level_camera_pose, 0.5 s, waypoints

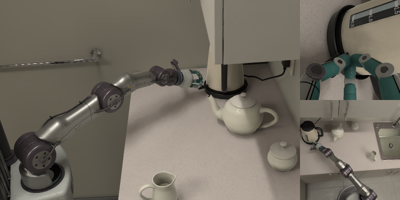R 123 843 1422, 69 47 55, 72 -44 -53, 0, tips 0 -6 123, 6 4 122, -6 3 123. Camera 913, -5 54 84, 100 9 0
R531711606569547555572456447000t500500500i500500500m500500500

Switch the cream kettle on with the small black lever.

R531714605569547555572456447000t500503498i498499498m504497497
